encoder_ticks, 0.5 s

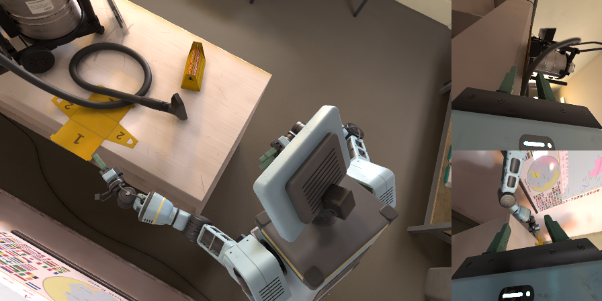R joints 67 48 -45 136 -74 40 -110, 334 -18 162, -6 98 -17, 18 18 97, 70. L joints 61 6 37 66 -124 31 17, 733 506 5, 99 12 -2, 2 -3 100, 40. Torso joints 429. Base. Camera 221 389 1129, 22 -30 -93, -55 -82 14
2810,2591,1532,3599,1204,2507,801,70,2743,2116,2469,2794,635,2402,2244,40,429,0,0,2048

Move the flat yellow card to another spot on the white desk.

2810,2591,1532,3599,1204,2507,801,70,2869,2177,2453,2528,835,2332,2010,40,429,0,0,2048
